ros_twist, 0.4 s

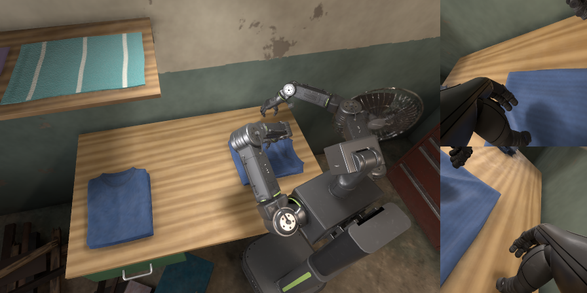R 638 -176 108, -4 -8 -100, 45 89 -9, 41, tips 13 12 104, 17 66 105, 4 66 105, -11 67 102, -24 69 92. L 482 -20 107, -7 -5 -100, -83 -55 9, 42, tips 13 -12 104, 18 -67 105, 3 -67 105, -11 -67 102, -23 -69 92. Base. Camera -94 559 1202, 50 -29 -82, -47 -88 2

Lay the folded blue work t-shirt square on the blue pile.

right_twist: {linear: {x: 0.000, y: 0.000, z: -0.001}, angular: {x: 0.00, y: 0.00, z: 0.00}}
right_gripper: {position: 0.042}
right_thumb: {thumb_x: 0.000, thumb_y: 0.000, thumb_z: 0.000}
right_index: {index_x: 0.000, index_y: 0.000, index_z: 0.000}
right_middle: {middle_x: 0.000, middle_y: 0.000, middle_z: 0.000}
right_ring: {ring_x: 0.000, ring_y: 0.000, ring_z: 0.000}
right_little: {little_x: 0.000, little_y: 0.000, little_z: 0.000}
left_twist: {linear: {x: 0.000, y: 0.000, z: 0.000}, angular: {x: 0.00, y: 0.00, z: 0.00}}
left_gripper: {position: 0.042}
left_thumb: {thumb_x: 0.000, thumb_y: 0.000, thumb_z: 0.000}
left_index: {index_x: 0.000, index_y: 0.000, index_z: 0.000}
left_middle: {middle_x: 0.000, middle_y: 0.000, middle_z: 0.000}
left_ring: {ring_x: 0.000, ring_y: 0.000, ring_z: 0.000}
left_little: {little_x: 0.000, little_y: 0.000, little_z: 0.000}
cmd_vel: {linear: {x: -0.022, y: -0.040}, angular: {z: 0.293}}
